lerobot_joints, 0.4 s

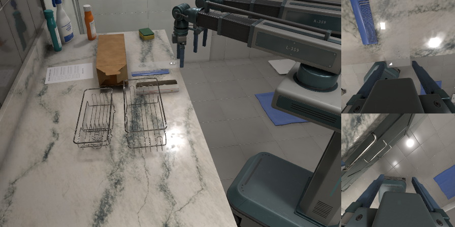R joints -11 108 108 0 -90 11, 657 -54 18, 0 0 -100, 0 -100 0, 80. L joints -4 119 88 0 -90 48, 657 132 18, 0 0 -100, 69 -72 0, 80. Torso joints 648. Camera -34 1176 689, 45 -63 -63, -81 -58 1
{"right_j1.pos": -10.8, "right_j2.pos": 108.0, "right_j3.pos": 108.0, "right_j4.pos": 0.0, "right_j5.pos": -89.9, "right_j6.pos": 10.8, "right_grip.pos": 100, "left_j1.pos": -3.7, "left_j2.pos": 118.7, "left_j3.pos": 88.0, "left_j4.pos": -0.2, "left_j5.pos": -90.1, "left_j6.pos": 47.5, "left_grip.pos": 99, "t1.pos": 647.7}

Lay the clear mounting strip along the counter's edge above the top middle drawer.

{"right_j1.pos": -10.8, "right_j2.pos": 108.3, "right_j3.pos": 108.3, "right_j4.pos": 0.0, "right_j5.pos": -89.9, "right_j6.pos": 10.8, "right_grip.pos": 100, "left_j1.pos": -3.7, "left_j2.pos": 118.6, "left_j3.pos": 87.9, "left_j4.pos": -0.2, "left_j5.pos": -90.1, "left_j6.pos": 47.6, "left_grip.pos": 100, "t1.pos": 641.5}
